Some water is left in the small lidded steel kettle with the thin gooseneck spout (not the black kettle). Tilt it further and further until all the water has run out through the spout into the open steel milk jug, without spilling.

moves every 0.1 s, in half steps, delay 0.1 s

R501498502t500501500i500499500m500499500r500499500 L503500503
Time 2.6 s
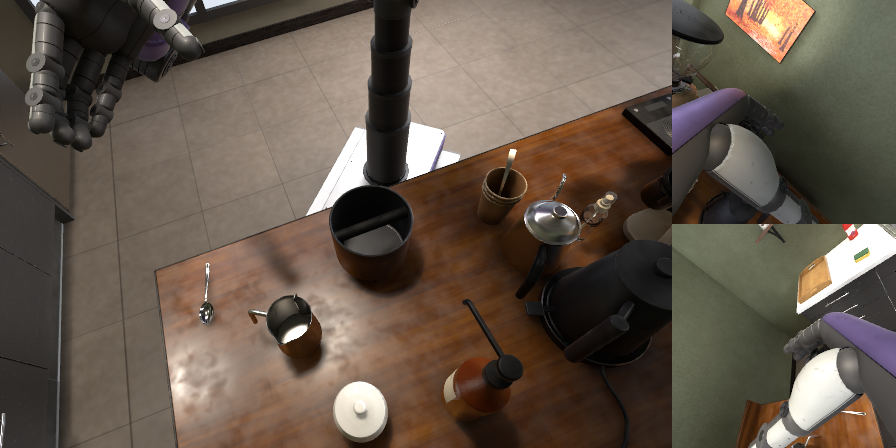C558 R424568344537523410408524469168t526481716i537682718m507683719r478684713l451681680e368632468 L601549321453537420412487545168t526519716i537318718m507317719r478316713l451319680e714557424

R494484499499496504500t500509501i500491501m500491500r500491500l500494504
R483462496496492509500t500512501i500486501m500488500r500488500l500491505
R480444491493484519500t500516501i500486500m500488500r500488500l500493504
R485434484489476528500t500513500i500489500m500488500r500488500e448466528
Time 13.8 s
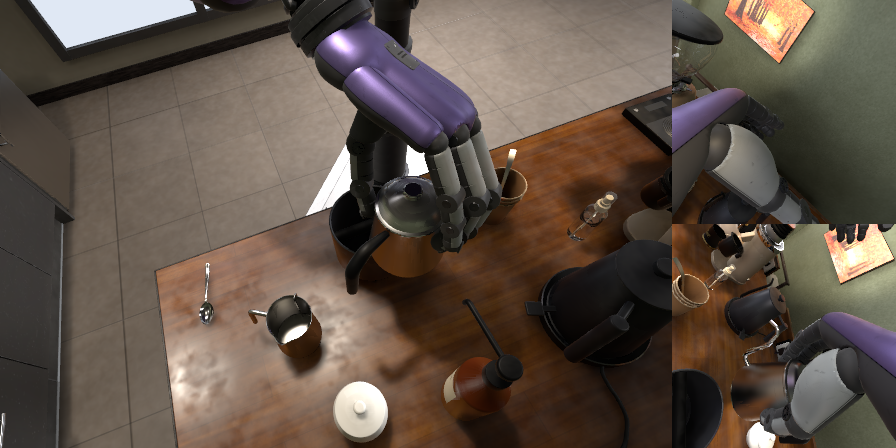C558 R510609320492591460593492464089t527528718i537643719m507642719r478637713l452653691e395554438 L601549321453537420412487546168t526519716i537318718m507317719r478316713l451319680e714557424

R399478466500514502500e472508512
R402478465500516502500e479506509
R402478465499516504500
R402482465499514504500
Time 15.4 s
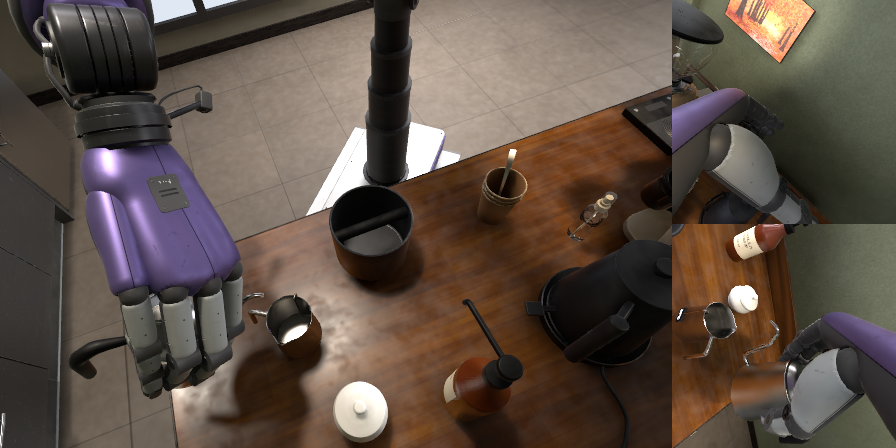C558 R432621285458581459574504433089t527528718i537643719m507643719r478637713l452653691e380556444 L601549321453537420412487545168t526519716i537318718m507317719r478316713l451319680e714557424

R500512500
R503500505
hold
hold
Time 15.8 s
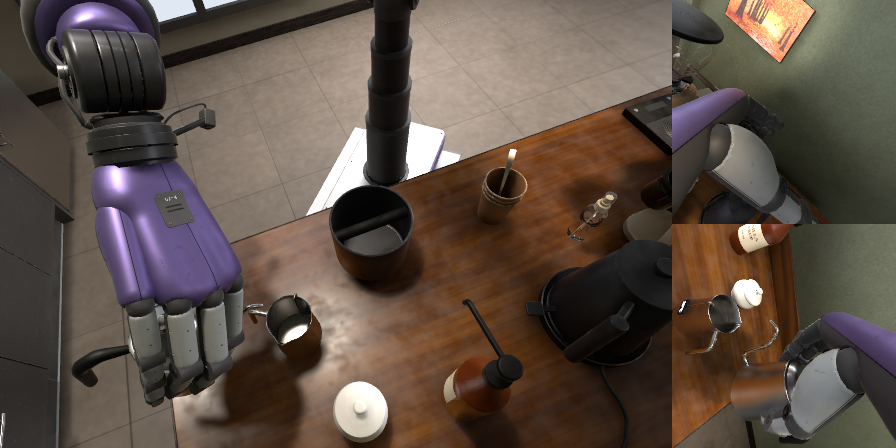C558 R431624284457580457574504433089t527528718i537643719m507643719r478637713l452653691e380558444 L601549321453537420412487545168t526519716i537318718m507317719r478316713l451319680e714557424

hold
R503494505500500502500
R504496507497500505500
R506502508495500513500
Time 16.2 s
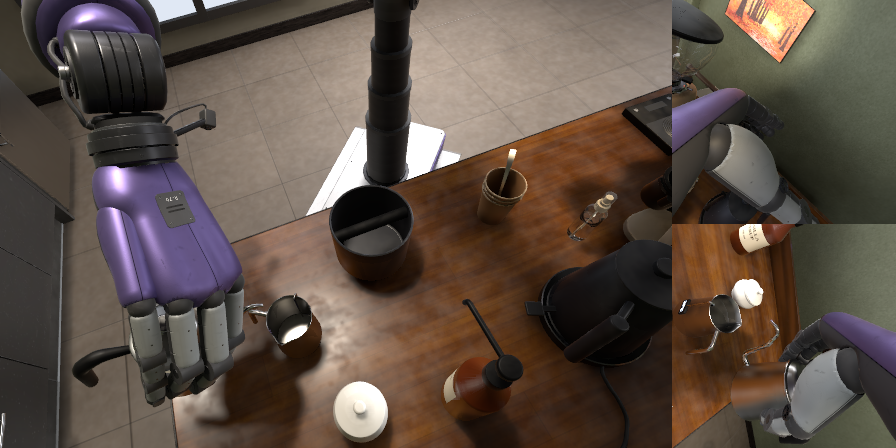C558 R431625284457579457574504433089t527528718i537643719m507643719r478637713l452653691e380558444 L601549321453537420412487545168t526519716i537318718m507317719r478316713l451319680e714557424

R510508511493500519500
R512514511490500524500
R514514512489498526500
R515514514491498527500
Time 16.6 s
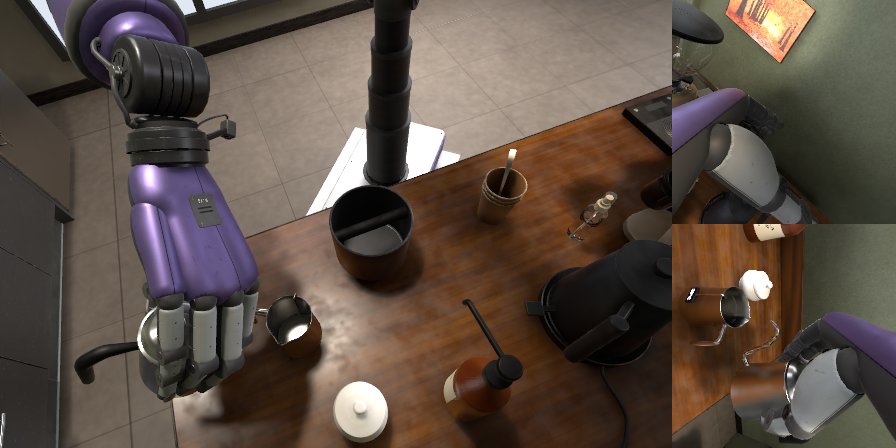C558 R432627285446570453573510432089t527528718i537644719m507643719r478637713l452653691e381557444 L601549321453537420412487545168t526519716i537318718m507317719r478316713l451319680e714557424

R515508514492500525500
R513506514495500521500e533504484
R512500511496500517500
R512496509496500517500
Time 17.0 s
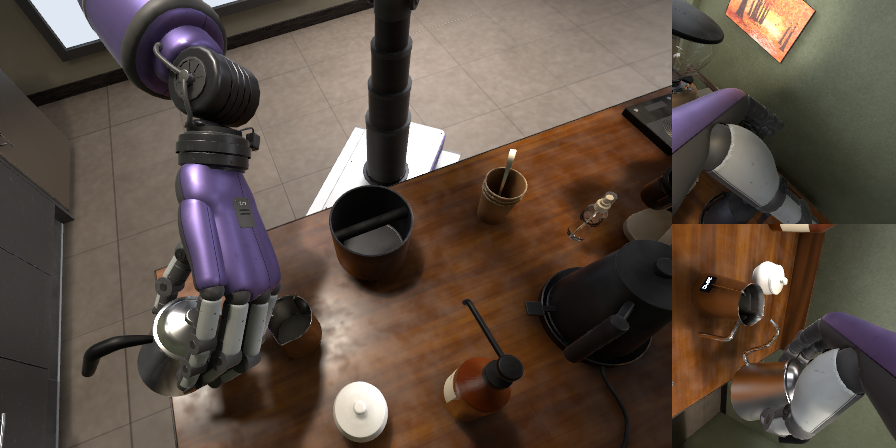C558 R433629287435556449570518431089t527528718i537644719m507643719r478637713l452653691e384555442 L601549321453537420412486545168t526519716i537318718m507317719r478316713l451319680e714557424

R516496510496498517500
R516494510496500517500
R514492510495500513500
R512492509497500512500
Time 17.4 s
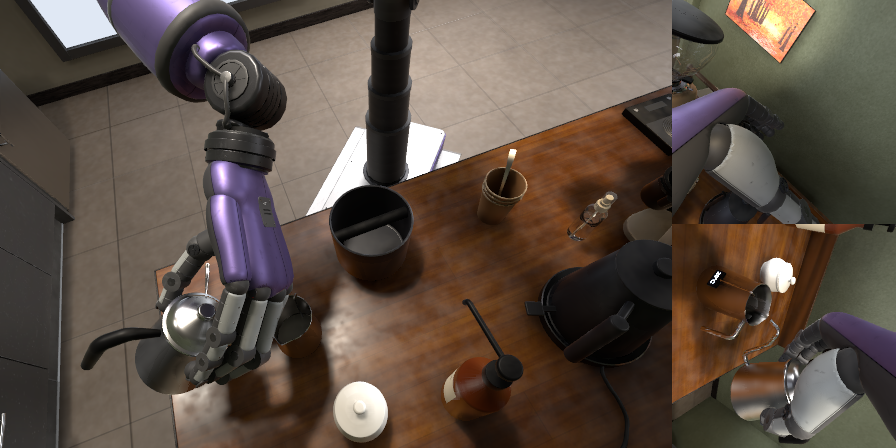C558 R436628288429546447568523430089t527528718i537644719m507643719r478637713l452653691e388554440 L601549321453537420412487545168t526519716i537318718m507317719r478316713l451319680e714557424

R508494508498500510500
R509494506498500510500
R509494506498500510500
R509492506498500510500
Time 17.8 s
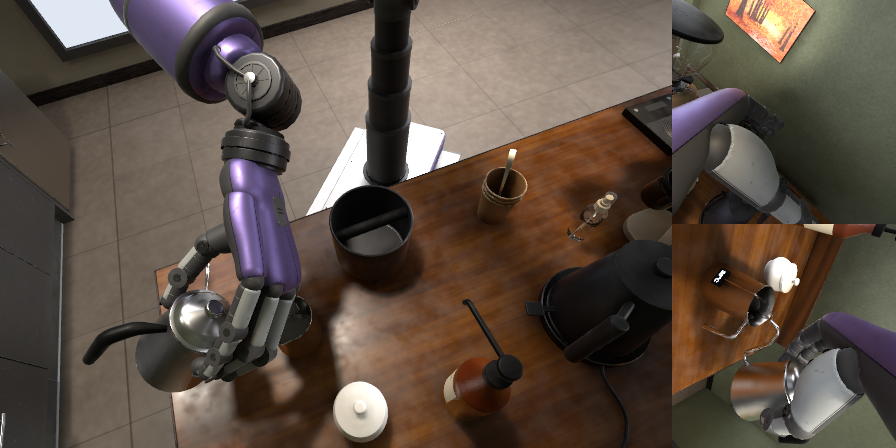C558 R437628288426540445566526430089t527528718i537644719m507643719r478637713l452653691e391554439 L601549321453537420412487545168t526519716i537318718m507317719r478316713l451319680e714557424

R509492506496500509500
R509492506496500509500
R508492508498500510500
R507488506498500510500
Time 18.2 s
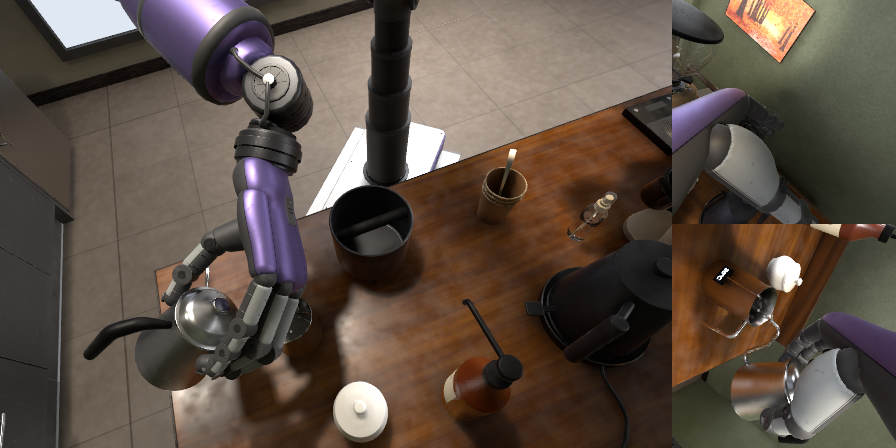C558 R439626289424533445564528429089t527528718i537644719m507643719r478637713l452653691e394553438 L601549321453537420412487545168t526519716i537318718m507317719r478316713l451319680e714557424

R509488506496500509500
R507490506496500509500
R507492506498500510500
R505492505498500508500t498528495m501489499l500499500
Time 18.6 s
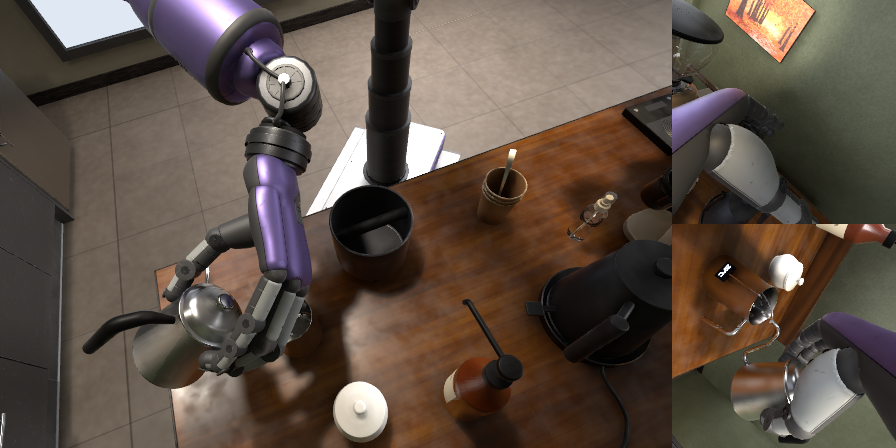C558 R440625289422527444563531428089t527528718i537644719m507643719r478637713l452653691e396553437 L601549321453537420412487545168t526519716i537318718m507317719r478316713l451319680e714557424

R507492506499500506500
R505494505499502506500
R503494505497502505500
R505494505497500505500e517512492
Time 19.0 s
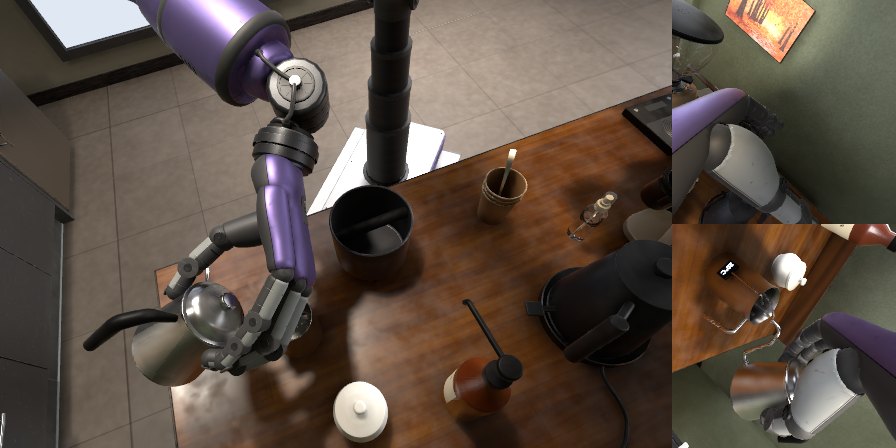C558 R441624290421523444561533428089t527528718i537644719m507643720r478637713l452652691e398552437 L601549321453537420412487545168t526519716i537318718m507317719r478316713l451319680e714557424

R505494505
R505492505499500506500
R505492505499500506500
R505492505497500505500
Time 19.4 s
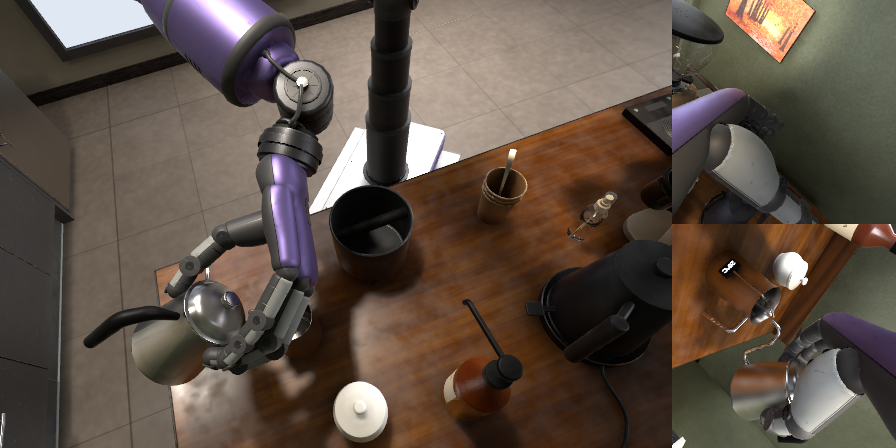C558 R441623290420520443560534427089t527528718i537644719m507643720r478637713l452652691e400551436 L601549321453537420412487545168t526519716i537318718m507317719r478316713l451319680e714557424

R505492505497500505500
R505494505499500506500
R505494505499500506500
R505492503497500505500e511530490
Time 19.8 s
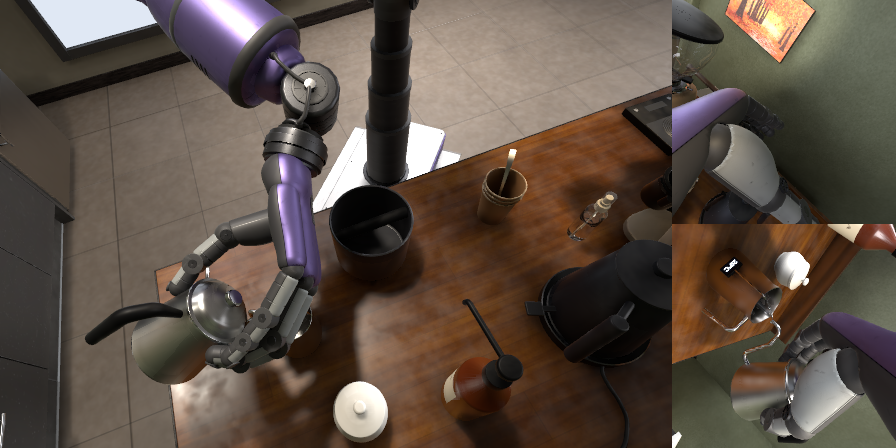C558 R442623290420517443559535427089t527528718i537644719m507643720r478637713l452652691e401551436 L601549321453537420412487545168t526519716i537318718m507317719r478316713l451319680e714557424

R505492505497500505500e504540491
Re504544491
R503496505499500506500e504538493
R505492503496500507500e513530491
